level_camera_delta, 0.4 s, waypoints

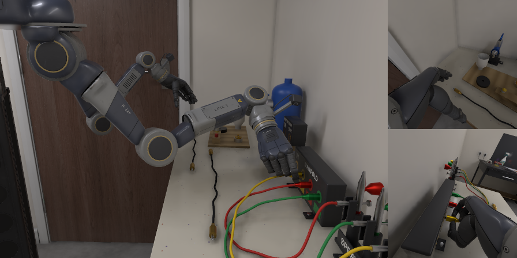R 248 334 672, 40 90 -18, -13 -14 -98, 2, tips 15 35 106, 18 60 108, 7 45 63, -10 44 56, -22 42 51. L -34 261 1238, 37 88 -30, -62 0 -79, 96, tips 15 12 123, 21 -106 124, 4 -106 125, -13 -107 122, -28 -104 102. Base. Camera 1179, 0 29 96, 100 0 0

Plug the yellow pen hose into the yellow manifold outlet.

R495501499498495481508t502494500i499505499m500499505r500499504l501498502 L501501500500500500500 B500500500
